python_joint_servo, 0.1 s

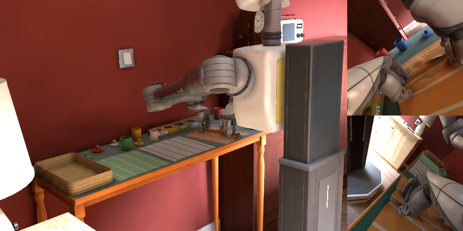R joints 23 64 -33 128 91 -70 -46, 444 -239 17, 0 0 -100, -14 99 0, 30, tips 14 26 135, 24 82 136, 7 62 135, -11 60 132. L joints 72 11 -76 78 72 -46 -1, 605 -218 16, 0 -1 -100, -16 99 -1, 24, tips 15 -31 134, 25 -76 136, 6 -66 136, -11 -61 131. Torso joints 691. Base. Camera -802 1226 596, 73 -64 -24, -67 -74 -4
right.servo_j([0.396, 1.111, -0.584, 2.231, 1.590, -1.218, -0.801])
right.gripper.move(0.030)
right.move_thumb(0.014, 0.026, 0.135)
right.move_index(0.024, 0.082, 0.136)
right.move_middle(0.007, 0.062, 0.135)
right.move_ring(-0.011, 0.060, 0.132)
left.servo_j([1.254, 0.197, -1.333, 1.370, 1.260, -0.810, -0.017])
left.gripper.move(0.024)
left.move_thumb(0.015, -0.031, 0.134)
left.move_index(0.025, -0.076, 0.136)
left.move_middle(0.006, -0.066, 0.136)
left.move_ring(-0.011, -0.061, 0.131)
torso.move(0.691)
base.move(0.000, 0.000, 0.000)

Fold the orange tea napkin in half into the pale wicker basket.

right.servo_j([0.392, 1.107, -0.585, 2.225, 1.592, -1.215, -0.808])
right.gripper.move(0.019)
right.move_thumb(0.016, 0.034, 0.134)
right.move_index(0.025, 0.082, 0.136)
right.move_middle(0.007, 0.057, 0.136)
right.move_ring(-0.011, 0.054, 0.132)
left.servo_j([1.255, 0.193, -1.337, 1.361, 1.264, -0.815, -0.023])
left.gripper.move(0.015)
left.move_thumb(0.016, -0.035, 0.134)
left.move_index(0.025, -0.071, 0.135)
left.move_middle(0.006, -0.060, 0.135)
left.move_ring(-0.011, -0.056, 0.131)
